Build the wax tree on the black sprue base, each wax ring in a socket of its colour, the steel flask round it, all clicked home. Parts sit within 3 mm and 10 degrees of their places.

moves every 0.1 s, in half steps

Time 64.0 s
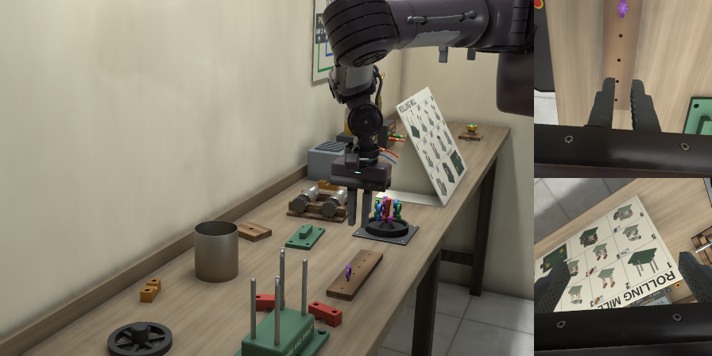C517 R625547658500600500420500440110e698468642 L544618540500600500411500546016e530517477

L466520412
L473534431
L483542454
L490538477
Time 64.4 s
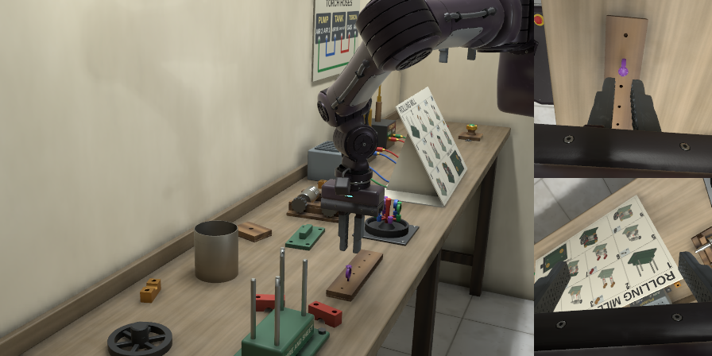C517 R625547658500600500420500440110e698468642 L538626527500600500411500545016e541517464

L497526490
L502512498
hold
hold
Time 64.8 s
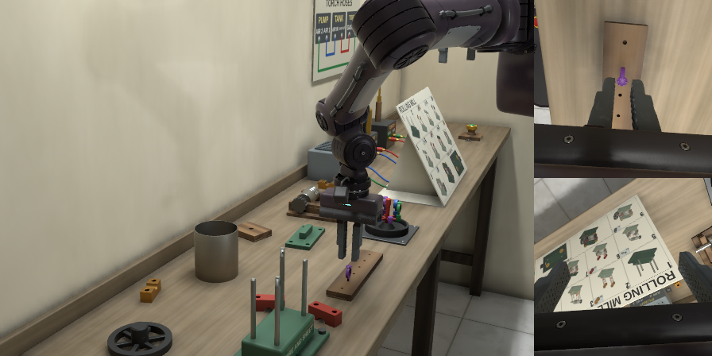C517 R625547658500600500420500440110e698468642 L538628526500600500411500546016e540517465

hold
L502510502500498500504
L502524502
L502528500e477498524
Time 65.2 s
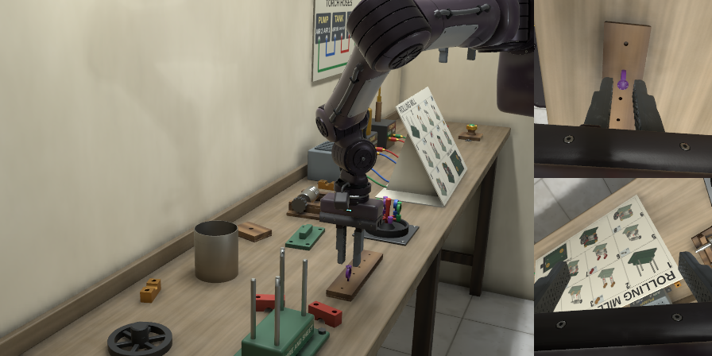C517 R625547658500600500420500440110e698468642 L538632527500600500411500545020e538517466

L502524500e481498521
L504518499e486500516
L504512499
hold
